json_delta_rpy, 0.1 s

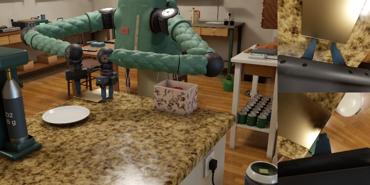R 696 38 13, 0 4 -100, 71 -71 -3, 0. L 695 231 13, -1 -4 -100, -100 1 1, 40. Camera 1833 1196 533, -78 -54 -32, -56 83 -3

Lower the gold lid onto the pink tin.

{"right": {"position": {"x": 0.2, "y": 2.7, "z": -0.2}}, "left": {"position": {"x": -0.1, "y": -2.1, "z": -0.5}}}
